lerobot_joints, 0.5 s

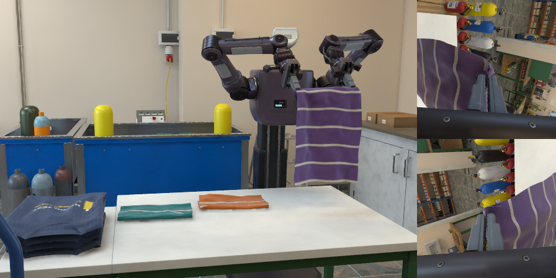R joints 136 36 -103 114 -76 -15 78, 569 -112 1275, 83 0 -56, -56 0 -83, 3. L joints 149 32 -116 115 -66 -8 80, 570 110 1283, 83 0 -56, 56 0 83, 3. Torso joints 756. Base. Camera 2186 -713 1349, -97 16 -16, 16 99 0
{"right_j1.pos": 136.5, "right_j2.pos": 36.1, "right_j3.pos": -102.9, "right_j4.pos": 114.4, "right_j5.pos": -76.2, "right_j6.pos": -14.8, "right_j7.pos": 77.6, "right_grip.pos": 2, "left_j1.pos": 148.8, "left_j2.pos": 32.0, "left_j3.pos": -116.4, "left_j4.pos": 114.6, "left_j5.pos": -66.0, "left_j6.pos": -7.8, "left_j7.pos": 80.3, "left_grip.pos": 3, "t1.pos": 755.7, "forward.pos": 0.0, "left.pos": 0.0, "turn_left.pos": 0.0}

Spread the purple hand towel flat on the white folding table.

{"right_j1.pos": 136.5, "right_j2.pos": 36.1, "right_j3.pos": -102.9, "right_j4.pos": 114.4, "right_j5.pos": -76.3, "right_j6.pos": -14.8, "right_j7.pos": 77.7, "right_grip.pos": 5, "left_j1.pos": 148.9, "left_j2.pos": 31.9, "left_j3.pos": -116.4, "left_j4.pos": 114.6, "left_j5.pos": -66.1, "left_j6.pos": -7.8, "left_j7.pos": 80.3, "left_grip.pos": 3, "t1.pos": 755.7, "forward.pos": 0.0, "left.pos": -0.1, "turn_left.pos": 0.0}
